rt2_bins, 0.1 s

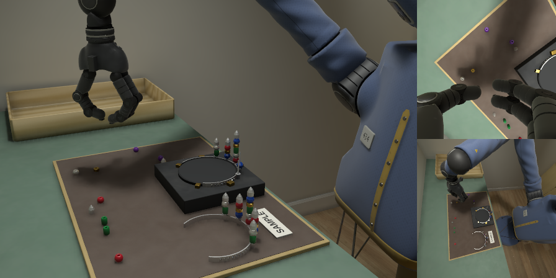R 783 -118 930, -1 1 -100, -87 49 1, 17, tips 0 -21 158, 15 19 160, -15 19 160. Base. Camera 767 856 1262, -20 -91 -37, -98 22 0

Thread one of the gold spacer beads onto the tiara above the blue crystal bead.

0 136 124 112 128 128 122 226 128 128 128 128 128 128 128 128 128 128 128 128
